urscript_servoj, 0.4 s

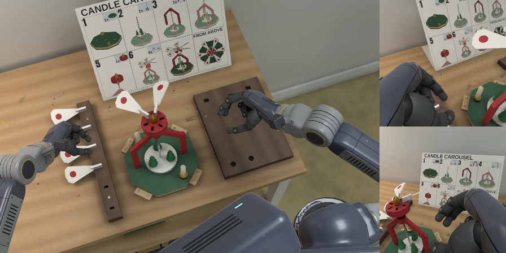R joints 88 82 -85 126 87 -39 49, 430 -162 266, 10 67 -74, 99 0 14, 29, tips 15 25 124, 24 69 125, 6 69 125, -10 40 66, -21 39 59. L joints 65 76 -89 93 95 -47 23, 531 178 163, -11 -55 -83, -99 16 2, 8, tips 15 -31 125, 15 -63 126, 6 -43 74, -10 -40 66, -21 -39 60. Torso joints 641. Base. Camera -37 88 1307, 42 -14 -90, -32 -95 -1
servoj([1.5282, 1.4307, -1.4815, 2.1946, 1.5207, -0.6833, 0.8608]) # right
rq_move(177) # right
set_thumb([0.015, 0.025, 0.124]) # right
set_index([0.024, 0.069, 0.125]) # right
set_middle([0.006, 0.069, 0.125]) # right
set_ring([-0.010, 0.040, 0.066]) # right
set_little([-0.021, 0.039, 0.059]) # right
servoj([1.1318, 1.3228, -1.5583, 1.6289, 1.6539, -0.8133, 0.4070]) # left
rq_move(235) # left
set_thumb([0.015, -0.031, 0.125]) # left
set_index([0.015, -0.063, 0.126]) # left
set_middle([0.006, -0.043, 0.074]) # left
set_ring([-0.010, -0.040, 0.066]) # left
set_little([-0.021, -0.039, 0.060]) # left
set_torso([0.641])
set_base([0.000, 0.000, 0.0000])

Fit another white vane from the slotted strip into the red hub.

servoj([1.5283, 1.4297, -1.4836, 2.1944, 1.5190, -0.6825, 0.8602]) # right
rq_move(176) # right
set_little([-0.021, 0.038, 0.058]) # right
servoj([1.1788, 1.1545, -1.7671, 1.6134, 1.3507, -0.5737, 0.5692]) # left
rq_move(234) # left
set_base([0.000, 0.000, 0.0001])
